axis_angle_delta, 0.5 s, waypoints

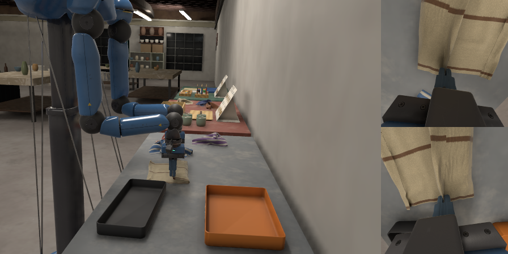R 394 -134 842, 0 0 -100, 99 11 0, 2. L 378 93 842, 0 0 -100, -99 -10 0, 2. Base. Camera 523 -1439 1342, -4 97 -22, 100 5 4

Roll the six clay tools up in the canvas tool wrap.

right position: -0.5 -0.1 -2.3; rotation: -0.14 0.99 -0.04 0.1; gripper: 0.6
left position: -0.6 -0.1 -2.2; rotation: -0.18 0.85 0.50 0.1; gripper: 0.5
base: 0.0 0.0 0.0
